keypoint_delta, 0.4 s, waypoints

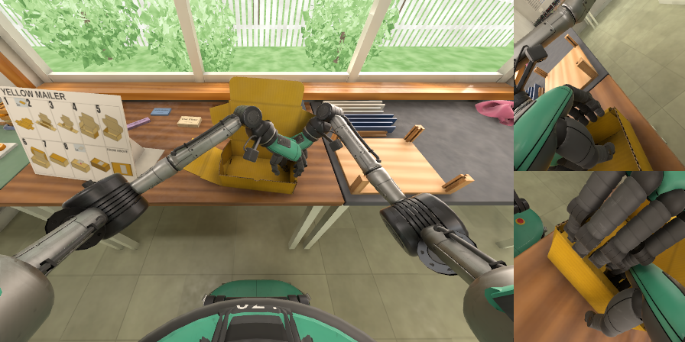R 135 492 407, 13 99 1, -98 13 -15, 33, tips 15 23 125, 21 71 125, 4 71 125, -13 71 122, -27 73 110. L 94 427 330, 8 100 1, -99 8 11, 42, tips 15 -19 124, 21 -76 125, 4 -75 126, -13 -76 122, -28 -78 109. Base. Head 0 45. Camera 1301, 0 79 62, 100 0 0

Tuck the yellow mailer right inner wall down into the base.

R502503504495501498503500499t499500500i500500500m500499500r500500500l500500500 L502512501488498499497501498t500500500i500512499m498483503r500500500l500500500 B500500500
